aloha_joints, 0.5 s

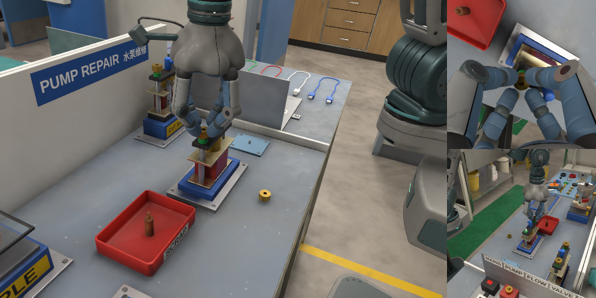R joints -15 -31 16 98 0 67 140, 486 317 149, 0 0 -100, -8 -100 0, 19, tips 0 -19 157, 19 0 157, 0 19 156, -19 0 157. Torso joints 538. Camera 187 699 408, 47 -70 -54, -80 -60 7
[-0.264, -0.535, 0.272, 1.711, -0.004, 1.161, 2.449, 0.12, 0.000, -0.019, 0.157, 0.019, 0.000, 0.157, 0.000, 0.019, 0.156, -0.019, 0.000, 0.157, 0.538]

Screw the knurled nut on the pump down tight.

[-0.164, -0.676, 0.305, 1.657, 0.005, 1.181, 1.393, 0.17, 0.000, -0.023, 0.157, 0.022, 0.000, 0.157, 0.000, 0.024, 0.157, -0.023, 0.000, 0.157, 0.538]
